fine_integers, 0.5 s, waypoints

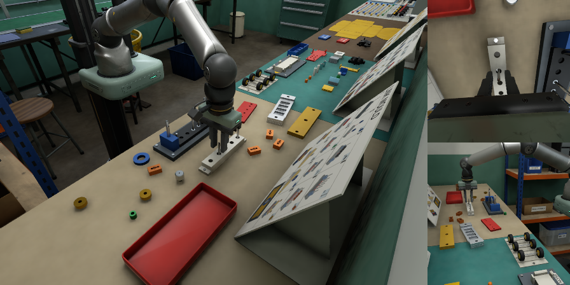R 711 -136 57, 0 0 -100, -100 1 0, 24. Camera 1042 -588 516, -48 62 -63, 79 61 0
71072,-13611,5672,22135,-22254,5,2437

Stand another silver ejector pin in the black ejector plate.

71062,-13608,6008,22196,-22249,-4,0
